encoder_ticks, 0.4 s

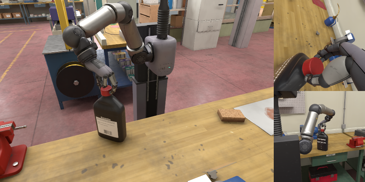R joints 160 19 -44 76 39 -80 -98, 439 -410 236, 0 0 -100, 74 68 0, 36, tips 13 14 105, 20 62 105, 5 63 105, -8 36 47. Torso joints 723. Camera 969 -475 547, -81 27 -52, 33 94 -1
3865,2259,1542,2911,2497,1141,930,36,13,14,105,20,62,105,5,63,105,-8,36,47,723

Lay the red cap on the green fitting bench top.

3864,2265,1549,2873,2486,1106,939,20,13,23,104,19,57,104,5,59,104,-8,36,47,723
